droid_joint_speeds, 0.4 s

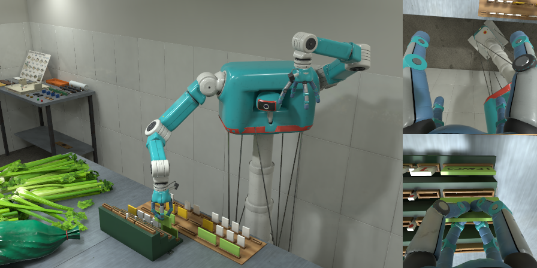R joints 0 48 -6 89 48 -81 6, 348 -516 120, 6 1 -100, 100 -5 6, 5, tips 0 -9 121, 10 0 122, 0 9 122, -9 0 122. L joints 114 27 -69 73 -67 103 -15, 419 -2 621, 0 0 -100, 0 -100 0, 126, tips 0 73 123, 73 0 123, 0 -73 123, -73 0 123. Torso joints 658. Base. Camera 1857 -574 1063, -92 13 -36, 14 99 1

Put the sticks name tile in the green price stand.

[0.04, -0.03, -0.03, -0.14, -0.01, 0.07, -0.08, 1.00, 0.000, 0.000, 0.000, 0.000, 0.000, 0.000, 0.000, 0.000, 0.000, 0.000, 0.000, 0.000, 0.00, 0.00, 0.00, 0.00, 0.00, 0.00, 0.00, 0.00, 0.000, 0.000, 0.000, 0.000, 0.000, 0.000, 0.000, 0.000, 0.000, 0.000, 0.000, 0.000, 0.000, 0.000, 0.000, 0.000]
